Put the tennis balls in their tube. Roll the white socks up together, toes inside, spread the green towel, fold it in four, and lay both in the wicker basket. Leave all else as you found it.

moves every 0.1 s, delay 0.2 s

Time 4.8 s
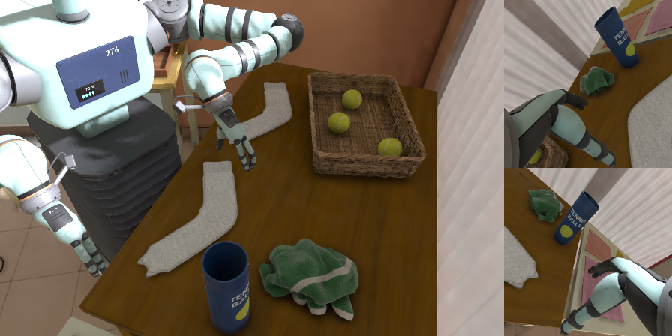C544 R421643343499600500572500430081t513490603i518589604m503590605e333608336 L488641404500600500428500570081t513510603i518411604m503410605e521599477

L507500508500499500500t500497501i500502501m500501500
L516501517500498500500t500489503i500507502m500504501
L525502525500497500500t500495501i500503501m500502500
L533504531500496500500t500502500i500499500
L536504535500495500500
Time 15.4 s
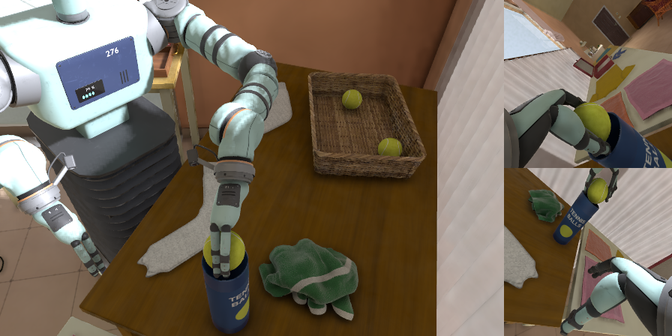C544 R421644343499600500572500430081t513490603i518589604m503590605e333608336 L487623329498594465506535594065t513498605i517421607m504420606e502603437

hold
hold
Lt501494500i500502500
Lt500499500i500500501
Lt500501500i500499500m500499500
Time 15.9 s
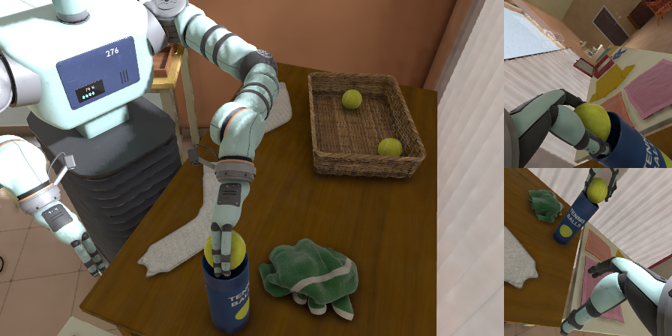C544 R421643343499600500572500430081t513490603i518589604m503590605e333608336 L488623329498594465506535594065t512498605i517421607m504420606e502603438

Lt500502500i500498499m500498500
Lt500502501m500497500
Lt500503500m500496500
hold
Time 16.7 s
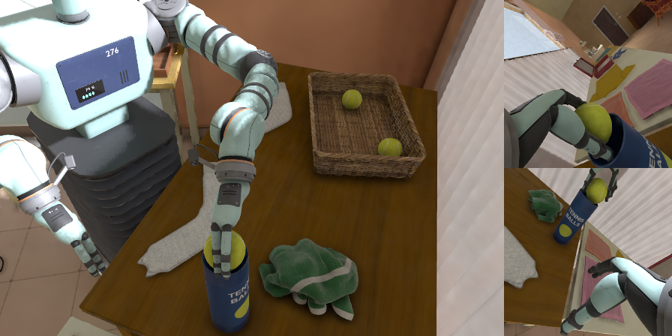C544 R421644343499600500572500430081t513490603i518589604m503590605e333608336 L488623329498594465506535594074t512505605i517421607m503416606e502603438

Lt500498500
Li500496499
hold
Lt500498501i500496499
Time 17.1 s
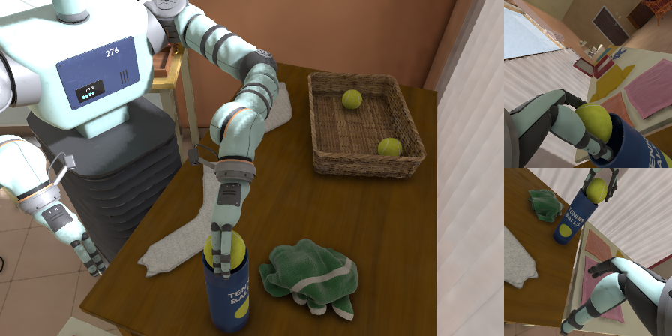C544 R421644343499600500572500430081t513490603i518589604m503590605e333608336 L488623329498594465506535594074t512504605i517421607m503416606e502603438

Li500499500
Lt500500499
Lt500500499i500501500
Lt500501499i500502500
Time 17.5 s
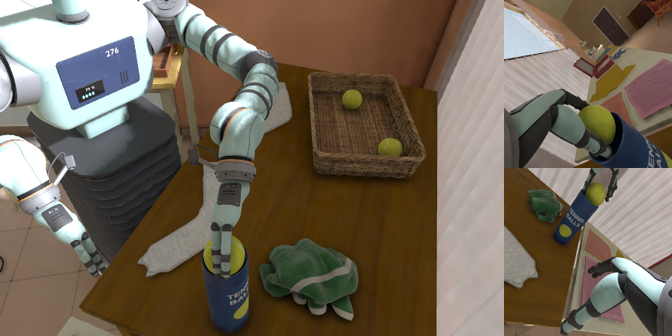C544 R421643343499600500572500430081t513490603i518589604m503590605e333608336 L487623329498594465506535594072t513501606i517419607m503416606e502603438

hold
hold
hold
Lt500499500
Lt500498500
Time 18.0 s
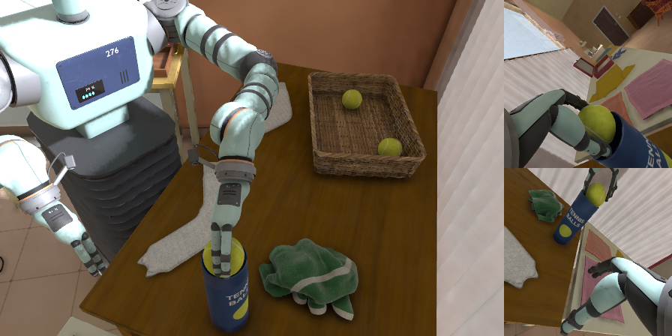C544 R421644343499600500572500430081t513490603i518589604m503590605e333608336 L488623329498594465506535594070t513501605i517421607m503416606e502603438

hold
hold
hold
hold
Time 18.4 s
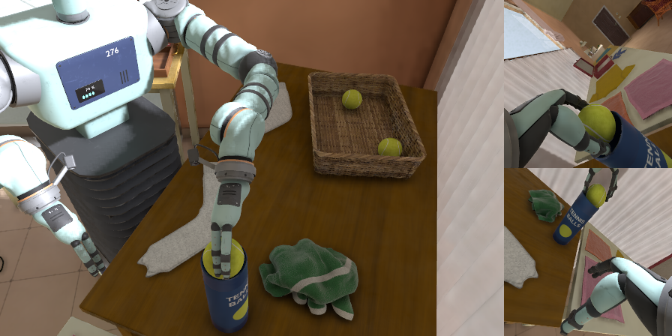C544 R421644343499600500572500430081t513490603i518589604m503590605e333608336 L488623329498594465506535594068t513499605i517421607m503416606e502603438

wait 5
Lt501500500
hold
hold
hold
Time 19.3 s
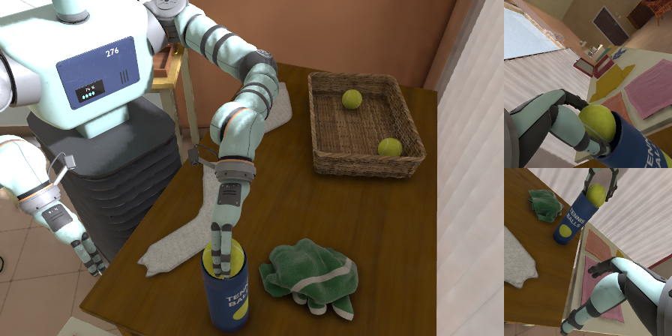C544 R421643343499600500572500430081t513490603i518589604m503590605e333608336 L488623329498594465506535594068t513499605i517421607m503416606e502603438

hold
Lt500499500
hold
hold
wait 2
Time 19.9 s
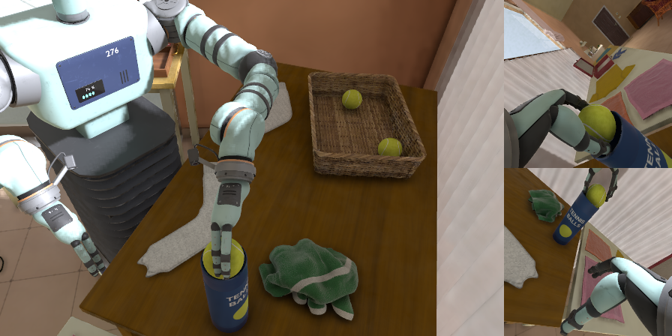C544 R421643343499600500572500430081t513490603i518589604m503590605e333608336 L488623329498594465506535594068t514499605i517421607m503416606e502603438

Lt499500500
hold
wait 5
L501493504
L503482507
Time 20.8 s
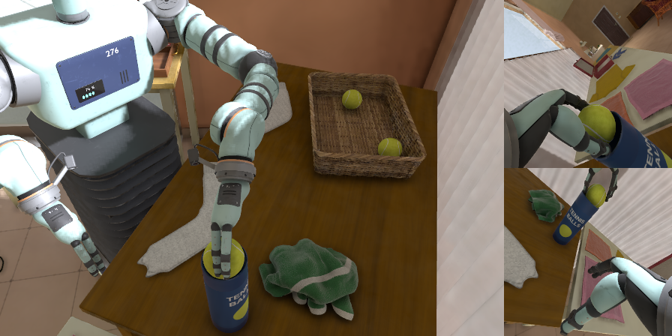C544 R421643343499600500572500430081t513490603i518589604m503590605e333608336 L488623329498594465506535594068t513499605i517421607m503416606e502603438

L506476514500497501500t500502501
L511477525501490501500t500506500i500497500m500497500
L515483532502485501500t500507499i500494499
L516492533502483501500t500506499i501494499
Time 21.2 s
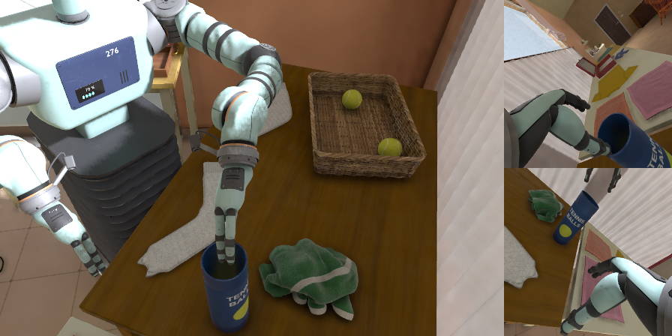C544 R421644342499600500572500430081t513490603i518589604m503590605e333608336 L490617333499594466502534594070t513501605i517421607m503416606e504600440

L516500533502482502500t500505499i501496499
L516503533502481502500i500497499
L517504535503481502500m500499500
L519504539503481502500
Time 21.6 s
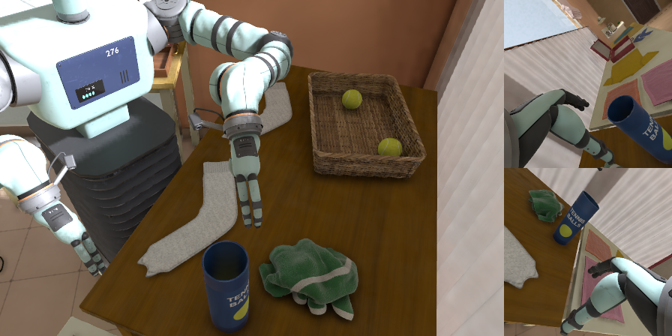C544 R421643343499600500572500430081t513490603i518589604m503590605e333608336 L497614347505595468477532592081t513508604i518415606m503413606e512598450

L521506543502482501500
L524508547502484501500
L525509549502487501500
L525510549502490501500
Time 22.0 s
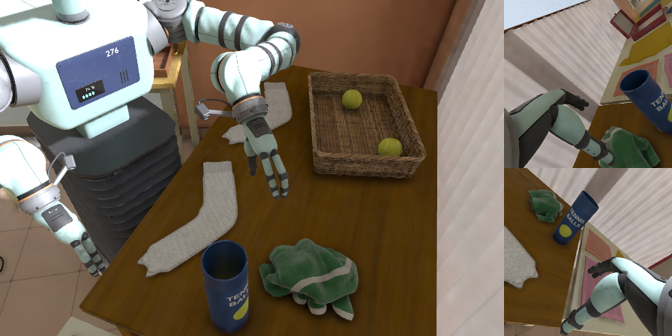C544 R421644343500600500572500430081t513490603i518589604m503590605e333608336 L506617364511596473452529583081t513509604i517414605m503412606e517598461

L524511549502491501500
L524511549502492501500
L525510548502492501500
L525510548502492501500e498492547
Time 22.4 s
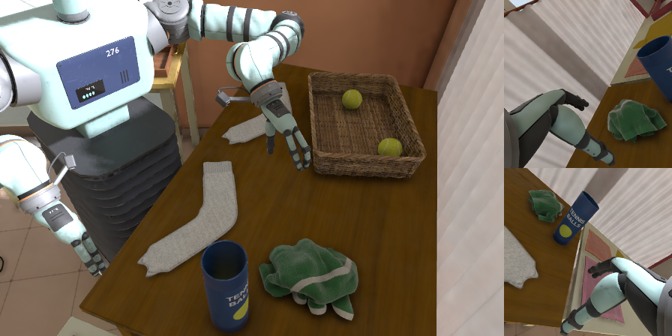C544 R421643343499600500572500430081t513490603i518589604m503590605e333608336 L517622385514596477439527575081t513509604i517414605m503412606e522598480

L525511548501492501500e495489548
L524511548501492501500
L524510548502492501500
L524509548502492501500
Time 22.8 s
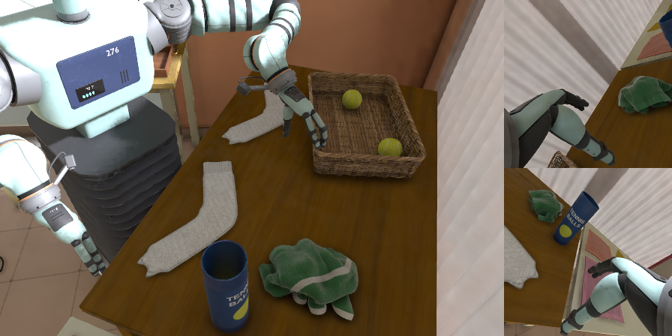C544 R421644343499600500572500430081t513490603i518589604m503590605e333608336 L528627406515597480430525567081t513509604i517414605m503412606e521595502

L524510548501492501500
L524510547501492500500
L524510547502491500500
L524510547502491501500
